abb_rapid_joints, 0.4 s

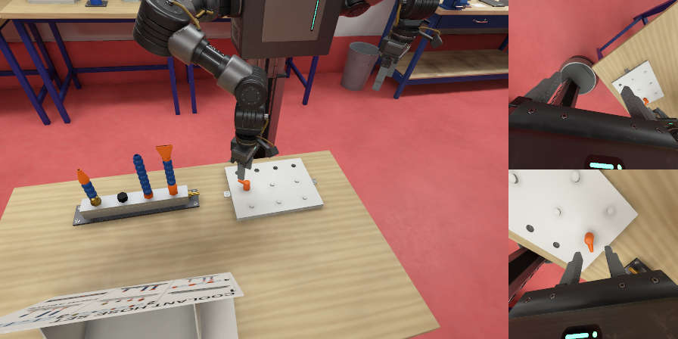R joints 99 31 -121 103 -63 2 111, 508 -253 106, 0 0 -100, 76 -65 0, 42. L joints 138 26 -125 125 -57 29 -139, 430 197 337, 0 0 -100, 60 -80 0, 110. Torso joints 775. Base. Camera 1070 -437 729, -65 25 -72, 28 96 8
T_ROB_R: MoveAbsJ [99.0,31.3,-121.0,103.4,-63.1,1.7,110.5], vmax, fine, tool0;
T_ROB_R: g_MoveTo 41.6;
T_ROB_L: MoveAbsJ [137.9,25.6,-124.7,124.9,-56.9,28.6,-138.8], vmax, fine, tool0;
T_ROB_L: g_MoveTo 110.0;
Set_torso [775.1];
Set_base [0.0,0.0,0.0];

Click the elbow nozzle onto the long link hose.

T_ROB_R: MoveAbsJ [95.4,29.2,-120.7,101.0,-61.9,-0.4,112.6], vmax, fine, tool0;
T_ROB_L: MoveAbsJ [137.9,25.7,-124.7,124.9,-56.9,28.7,-138.8], vmax, fine, tool0;
